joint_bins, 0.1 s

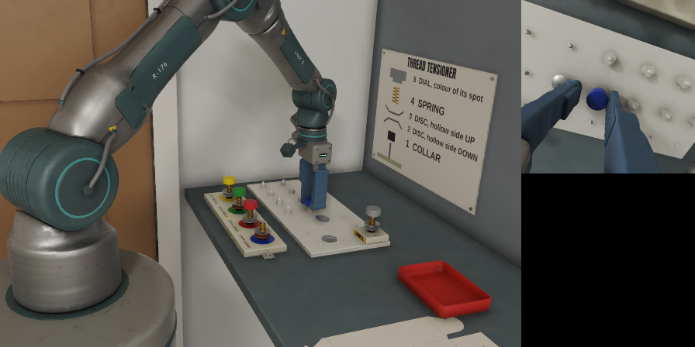R joints 19 46 86 -1 49 31, 622 -210 32, -1 -1 -100, 76 65 -1, 39. Torso joints 124. Base. Camera -550 -507 517, 89 32 -33, 34 -94 2

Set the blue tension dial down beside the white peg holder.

128 128 128 128 128 128 111 128 128 128 128
